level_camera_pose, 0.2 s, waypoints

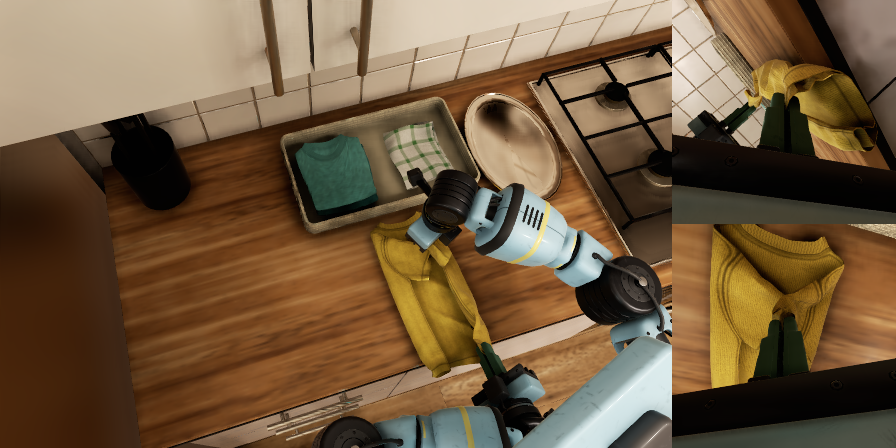R 185 954 413, -3 100 9, 73 -4 68, 2. L 285 986 196, -18 44 88, -64 63 -45, 2. Base. Camera 1944, 0 91 42, 100 -1 0
R546739353497600509573496568002 L571747299482544588436563455002 B500500500

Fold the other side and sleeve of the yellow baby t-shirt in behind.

R544741353497600509570495571000 L570748298481545587444568453000
